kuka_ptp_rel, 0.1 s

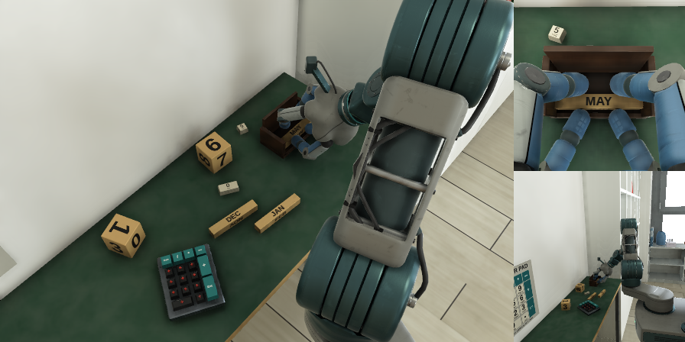R joints 28 51 24 129 -40 10 74, 479 -374 43, 65 -6 -75, -60 -65 -46, 36, tips 0 -28 157, 28 0 157, 0 28 158, -27 0 157. Torso joints 489. Camera 145 165 765, 37 -45 -81, -79 -61 -3

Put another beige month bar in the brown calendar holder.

PTP_REL {A1 -0.17, A2 -0.03, A3 0.22, A4 -0.03, A5 -0.21, A6 -0.57, A7 0.21}
GRIP(36.4)
